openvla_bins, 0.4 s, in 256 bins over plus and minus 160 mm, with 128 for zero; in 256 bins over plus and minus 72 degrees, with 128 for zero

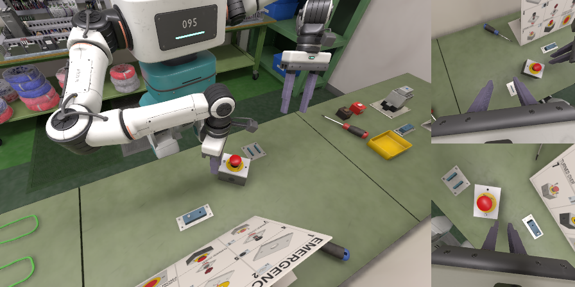R 1 74 624, -3 66 75, -29 72 -63, 25. L 251 -112 616, -4 89 45, -97 6 -22, 58. Base. Camera 638, 3 -65 -76

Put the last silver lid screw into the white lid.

91 183 104 128 127 127 50 128 128 128 128 128 128 115 128 128 128
